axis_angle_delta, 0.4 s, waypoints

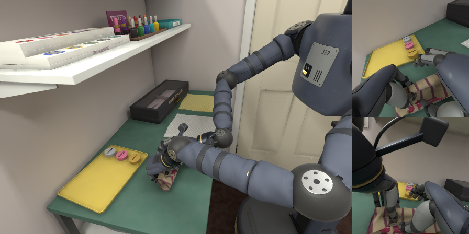R 614 87 524, 63 26 -73, 74 -49 46, 70, tips 15 4 124, 21 89 125, 4 89 125, -12 90 121, -27 91 109. L 630 118 490, -12 -27 -95, -97 23 5, 1, tips 15 -36 123, 20 -50 126, 4 -53 124, -13 -47 122, -28 -49 110. Base. Camera 524 623 1021, 8 -86 -50, -100 -6 -6

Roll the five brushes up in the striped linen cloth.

right position: -0.8 -0.3 0.5; rotation: -0.94 -0.04 -0.33 1.5; gripper: 7.0; thumb: 0.0 0.0 0.0; middle: 0.0 0.0 0.0; ring: 0.0 0.0 0.0; little: 0.0 0.0 0.1
left position: -0.1 0.9 0.1; rotation: 0.10 -0.98 -0.15 0.1; gripper: 0.0; thumb: 0.2 -1.6 -0.5; index: 0.0 1.1 -0.4; middle: 0.0 0.2 -0.1; ring: 0.0 0.0 0.0; little: 0.0 0.0 0.0
base: 0.0 0.0 0.0
